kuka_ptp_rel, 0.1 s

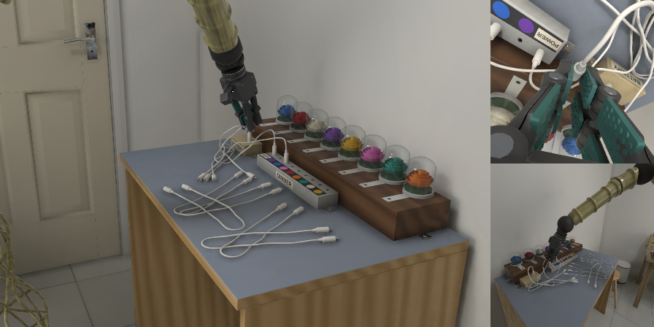R joints 110 12 48 93 88 35 53, 832 95 131, 35 22 -91, -52 85 0, 11. Torso joints 713. Base. Camera 460 -1414 591, 22 91 -35, 97 -23 1

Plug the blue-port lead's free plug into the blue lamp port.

PTP_REL {A1 -1.10, A2 0.53, A3 2.27, A4 -1.74, A5 4.46, A6 2.33, A7 -10.18}
GRIP(0.0)
